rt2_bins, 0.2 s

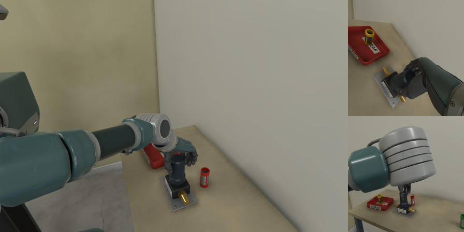R 567 -155 118, 0 -1 -100, 83 56 -1, 47, tips 15 16 125, 21 78 126, 4 77 126, -13 77 122, -27 80 109. Base. Camera 455 -589 535, 21 86 -46, 97 -24 -1

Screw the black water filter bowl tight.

0 128 129 128 128 128 121 175 128 130 128 128 125 128 128 125 128 128 125 127 128 126 128 128 128 128
